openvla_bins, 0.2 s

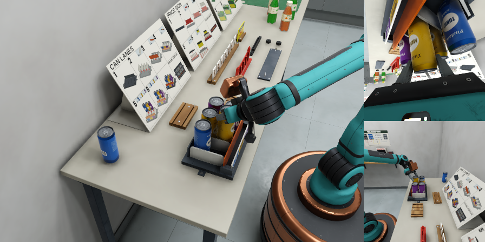R 153 -22 1069, -31 8 95, -90 29 -32, 57. Camera 861, -1 -74 -67

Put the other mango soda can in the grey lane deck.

128 138 137 128 128 128 108
